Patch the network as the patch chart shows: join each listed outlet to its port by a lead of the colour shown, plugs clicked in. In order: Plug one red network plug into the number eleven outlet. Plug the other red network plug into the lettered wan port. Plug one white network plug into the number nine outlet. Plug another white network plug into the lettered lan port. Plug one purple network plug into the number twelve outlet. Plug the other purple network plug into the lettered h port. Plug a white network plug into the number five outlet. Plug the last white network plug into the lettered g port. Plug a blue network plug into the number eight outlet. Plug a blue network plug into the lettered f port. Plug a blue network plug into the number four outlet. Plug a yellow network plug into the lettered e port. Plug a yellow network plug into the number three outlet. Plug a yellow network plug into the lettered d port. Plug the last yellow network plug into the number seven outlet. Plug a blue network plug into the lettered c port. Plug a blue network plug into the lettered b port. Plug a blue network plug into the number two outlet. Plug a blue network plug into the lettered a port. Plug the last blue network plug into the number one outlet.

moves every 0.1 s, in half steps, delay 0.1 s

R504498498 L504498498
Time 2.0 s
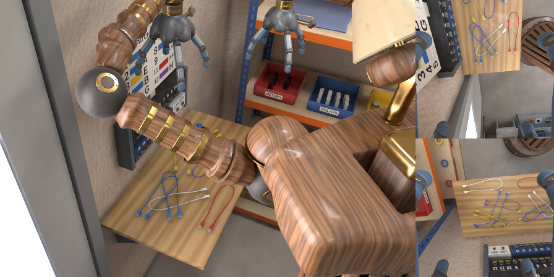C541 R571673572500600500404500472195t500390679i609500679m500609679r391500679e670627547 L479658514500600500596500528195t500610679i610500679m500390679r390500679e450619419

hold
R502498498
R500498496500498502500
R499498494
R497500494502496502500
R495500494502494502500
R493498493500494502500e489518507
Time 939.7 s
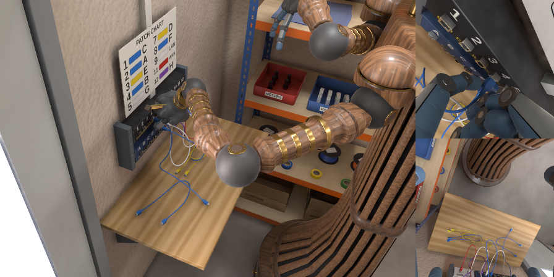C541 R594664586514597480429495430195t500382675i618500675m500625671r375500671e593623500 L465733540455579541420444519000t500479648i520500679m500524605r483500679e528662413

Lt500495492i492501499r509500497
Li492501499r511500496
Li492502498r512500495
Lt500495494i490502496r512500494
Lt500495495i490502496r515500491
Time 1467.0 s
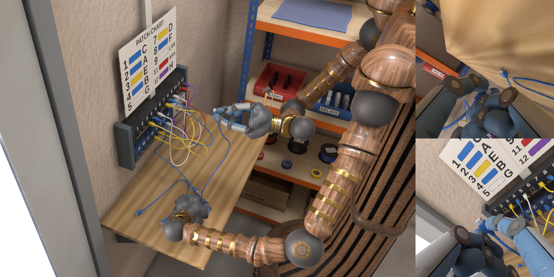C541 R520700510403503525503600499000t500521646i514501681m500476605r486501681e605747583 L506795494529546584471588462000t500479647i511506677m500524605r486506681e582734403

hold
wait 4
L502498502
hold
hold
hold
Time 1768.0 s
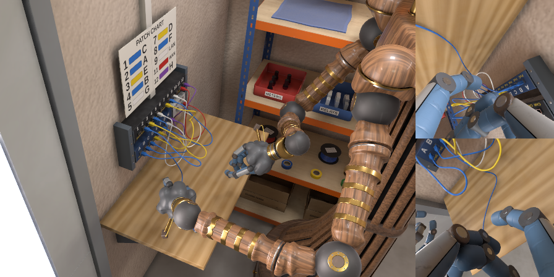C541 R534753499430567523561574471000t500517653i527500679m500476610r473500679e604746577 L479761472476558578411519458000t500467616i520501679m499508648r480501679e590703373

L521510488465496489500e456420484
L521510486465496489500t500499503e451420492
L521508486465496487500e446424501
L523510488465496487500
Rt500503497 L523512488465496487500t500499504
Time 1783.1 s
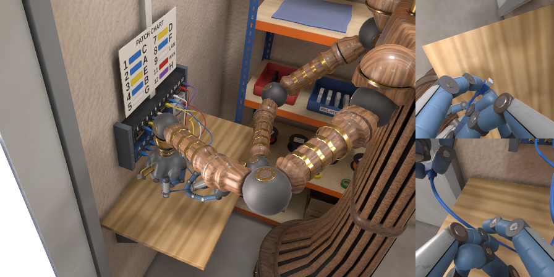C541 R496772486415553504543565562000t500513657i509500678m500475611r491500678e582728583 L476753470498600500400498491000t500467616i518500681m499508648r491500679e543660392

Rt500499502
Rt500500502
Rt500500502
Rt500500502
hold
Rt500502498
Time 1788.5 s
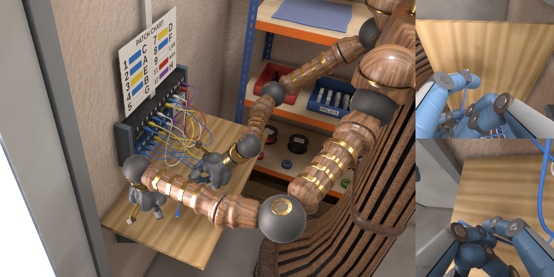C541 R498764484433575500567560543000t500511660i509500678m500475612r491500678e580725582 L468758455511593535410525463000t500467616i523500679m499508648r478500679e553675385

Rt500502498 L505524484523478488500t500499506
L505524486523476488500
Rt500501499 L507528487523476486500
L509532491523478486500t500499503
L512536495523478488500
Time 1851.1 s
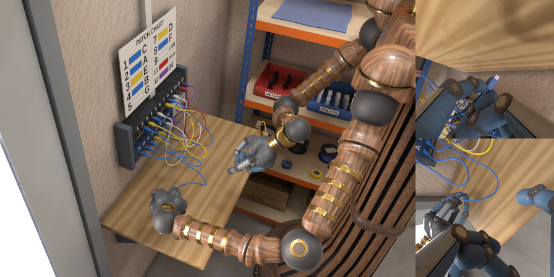C541 R536746493434575509561560448000t500517654i575500679m500476612r475500679e596740579 L477782487496555583453572450000t500467616i511501679m500508648r489500679e575718392

Rt500506493 L504458498513510533500
L502456498513506533500
Rt500505495 L502452498513504533500e537534511
L502448498513502535500
Rt500504496 L502450502511500535500
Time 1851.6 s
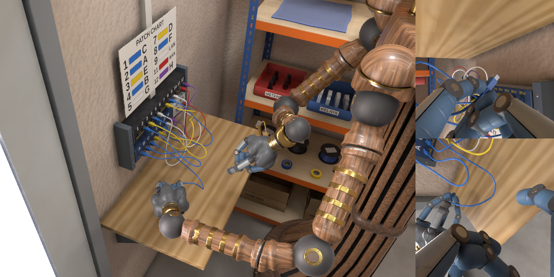C541 R536746493434575509561560448000t500518652i575500679m500476611r475500679e596741579 L477770485487543590428558462000t500467616i511501679m500508648r489500679e585725392

Rt500504497 L500448504511500533500
L499446508513500533500
L495446510515500535500
Rt500506493 L494444521515502535500
L490440527513502533500
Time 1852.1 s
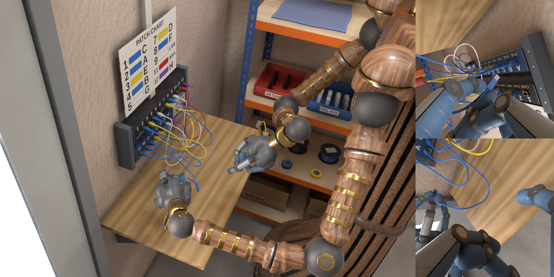C541 R536746493434574509561560448000t500517654i575500679m500476612r475500679e596741579 L475755487476526594412535468000t500467616i511501679m500508648r489500679e594734396

L487442533513502531500
L483446538513500531500
Rt500504496 L481454540510496527500
L480462542508494521500
Rt500504497 L478470544505490516500
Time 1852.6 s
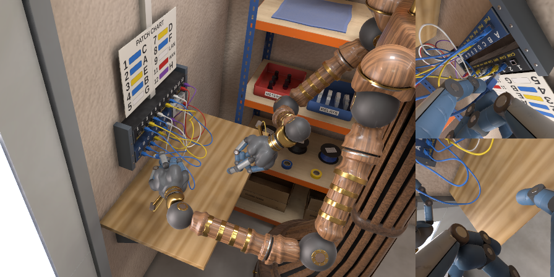C541 R535746493434575509561560448000t500518653i575500679m500476611r475500679e596741579 L470740496472508596405511471000t500467616i511501679m500508648r489500679e592740405

L476476544505488512500
L476484544503490510500
Rt500506493 L478490544503492508500
L481492538502492504500
L485496533500494502500
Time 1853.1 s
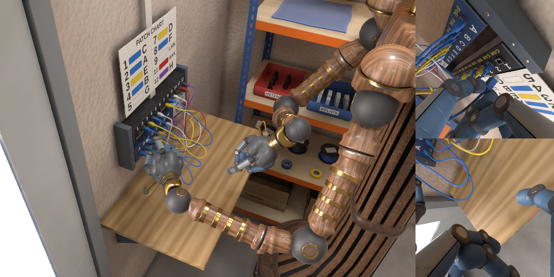C541 R536746493434574509561560448000t500517654i575500679m500476611r475500679e596740579 L463734508464501593407502464000t500467616i511501679m500508648r489500679e588743412

L490500527
Rt500504496 L494502521
L497500514
Rt500504497 L499498508
L501498506
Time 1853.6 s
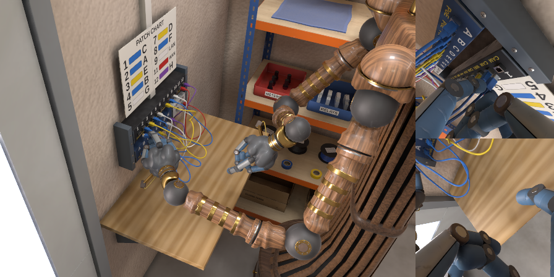C541 R536746493434574509561560448000t500517653i575500679m500476611r475500679e596740578 L459734514462501592408501462000t500467616i511501679m500508648r489500679e584743415

hold
Rt500505493 L504498502
hold
Rt500505494
hold
L502496502
Rt500504496 L500496502498504498500
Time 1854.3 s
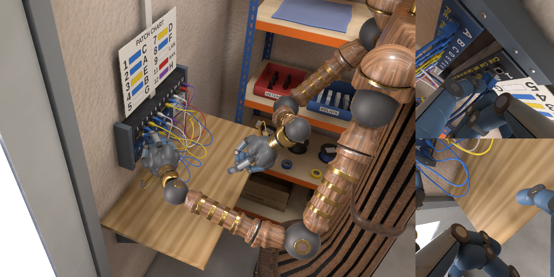C541 R536746493434574509561560448000t500518652i575500679m500476611r475500679e596740579 L459734515461501592408501461000t500467616i511501679m500508648r489500679e584743415

Rt500504497 L498494500495506494500
Rt500504497 L496492500495508490500
L496494500495508490500
Rt500505494 L496494502495508492500
Rt500506493 L498494502
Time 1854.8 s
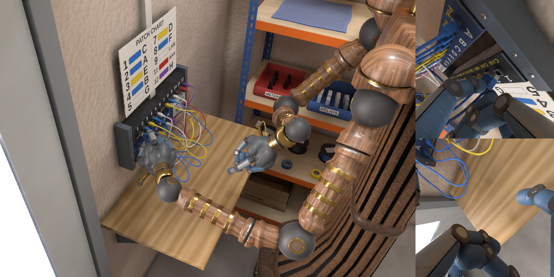C541 R535746493434574509561560448000t500517654i575500679m500476611r475500679e596740579 L457734515468506594406506467000t500467616i511501679m500508648r489500679e578738411

L502496502498502498500
Rt500505495
hold
Rt500504496
Rt500504497
hold
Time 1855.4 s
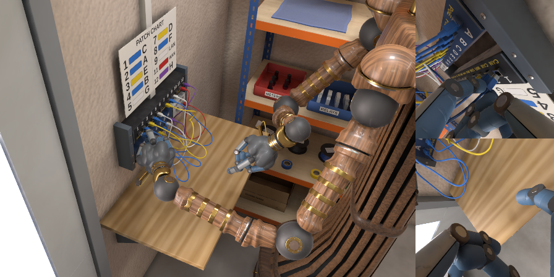C541 R536746493434574509561560448000t500517653i575500679m500476611r475500679e596741579 L457733515469508595405507469000t500467616i511501679m500508648r489500679e576735410

hold
Rt500505494 L502498502
Rt500505493
L502496502
Rt500505495 L502496502
L502498502
Rt500504497
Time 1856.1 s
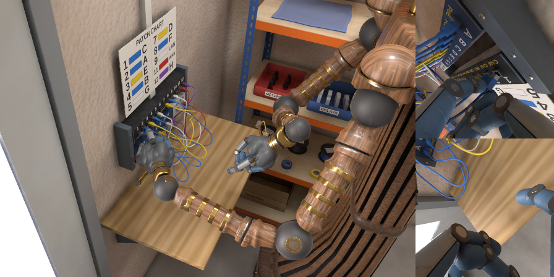C541 R536746493434574509561560448000t500518653i575500679m500476611r475500679e596741579 L457733515469508595405507469000t500467616i511501679m500508648r489500679e575735410

Rt500504497
Rt500504497
hold
Rt500505493
L502498502502500500500
L502498502504498498500
Rt500505495 L502498504
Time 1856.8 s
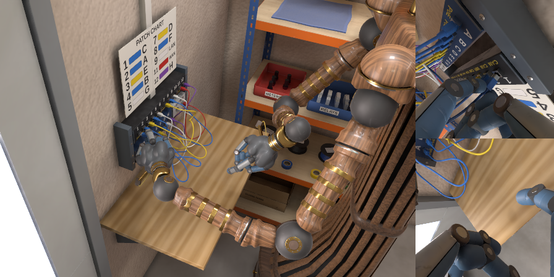C541 R536746493434574509561560448000t500518653i575500679m500476611r475500679e596741579 L457733515469508595405507469000t500467616i511501679m500508648r489500679e575735411

Rt500505496
Rt500504497 L502496502
Rt500504497
Rt500504497 L502496502
hold
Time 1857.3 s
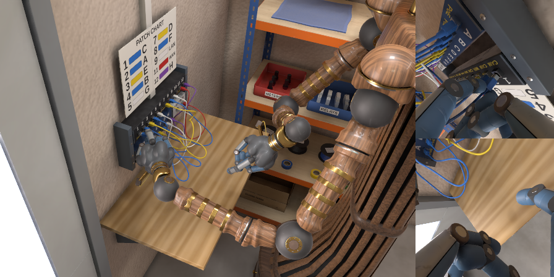C541 R536746493434574509561560448000t500517654i575500679m500476611r475500679e596741579 L456733515469507595406509468000t500467616i511501679m500508648r489500679e576736411

Rt500505494 L502496502500502500500
Rt500506493 L500498502502504502500
L500498500502508504500
Rt500505495 L498498498501510506500
L498500498501510506500
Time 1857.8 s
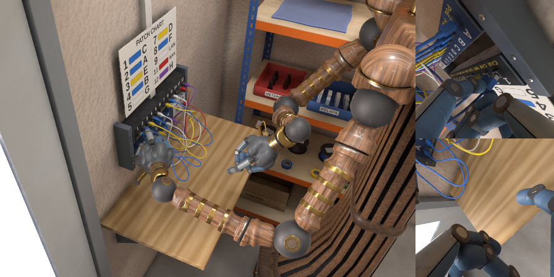C541 R536746493434574509561560448000t500518652i575500679m500476611r475500679e596741579 L456733515472506596404508472000t500467616i511501679m500508648r489500679e574736412

Rt500504496 L498500500500510504500
Rt500504497 L498498500502508504500
L498500500503506506500
hold
Rt500505493 L500498502
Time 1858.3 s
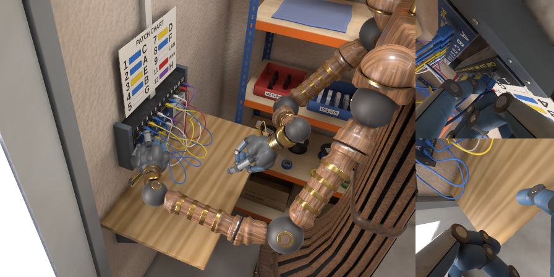C541 R536746493434574509561560448000t500517654i575500679m500476611r475500679e596741579 L455734514480503598402504480000t500467616i511499679m500508648r489499679e569734414

hold
Rt500505494
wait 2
Rt500504496
Rt500504497 L502498504
Rt500504497 L504496504500498498500
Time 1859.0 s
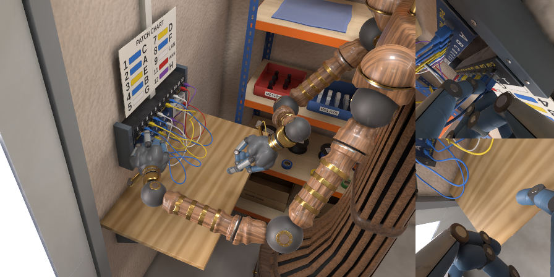C541 R536746493434574509561560448000t500518653i575500679m500476611r475500679e596741579 L455734514480503598402503480000t500467616i511499679m500508648r489499679e569734414

L506496503498494496500
Rt500505494 L508496505498492496500
Rt500506493 L508496505500492496500
L508496503500494498500
Rt500505495 L506496503500496500500
